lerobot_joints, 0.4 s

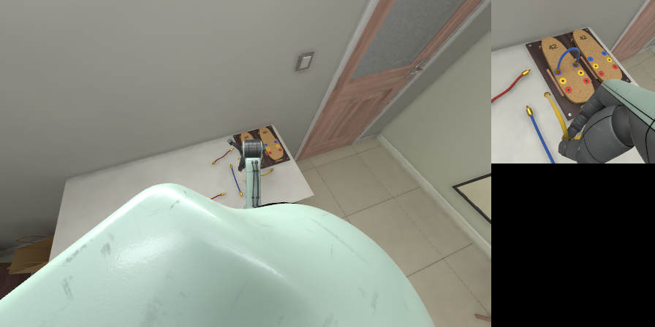R joints -44 4 119 -1 -107 45, 367 330 974, -42 18 -89, 91 8 -41, 0, tips 24 43 149, 21 69 151, 8 54 75, -14 52 67. Torso joints 758. Base. Head 43 60. Camera 80 45 1721, 37 34 -87, 68 -74 0
{"j1.pos": -43.9, "j2.pos": 4.5, "j3.pos": 118.8, "j4.pos": -0.6, "j5.pos": -106.8, "j6.pos": 45.1, "grip.pos": 0, "thumb_x.pos": 23.6, "thumb_y.pos": 42.6, "thumb_z.pos": 148.9, "index_x.pos": 21.3, "index_y.pos": 69.2, "index_z.pos": 151.1, "middle_x.pos": 8.1, "middle_y.pos": 54.2, "middle_z.pos": 75.2, "ring_x.pos": -13.7, "ring_y.pos": 52.1, "ring_z.pos": 67.4, "t1.pos": 758.2, "forward.pos": 0.0, "left.pos": 0.0, "turn_left.pos": 0.0, "pan.pos": 42.5, "tilt.pos": 60.1}

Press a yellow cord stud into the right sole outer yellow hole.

{"j1.pos": -37.1, "j2.pos": 3.2, "j3.pos": 117.8, "j4.pos": 2.7, "j5.pos": -100.9, "j6.pos": 69.5, "grip.pos": 0, "thumb_x.pos": 24.4, "thumb_y.pos": 62.5, "thumb_z.pos": 141.8, "index_x.pos": 25.3, "index_y.pos": 49.8, "index_z.pos": 144.1, "middle_x.pos": 8.1, "middle_y.pos": 54.2, "middle_z.pos": 75.7, "ring_x.pos": -13.7, "ring_y.pos": 52.1, "ring_z.pos": 66.6, "t1.pos": 758.2, "forward.pos": 0.0, "left.pos": 0.0, "turn_left.pos": 0.0, "pan.pos": 42.5, "tilt.pos": 60.1}
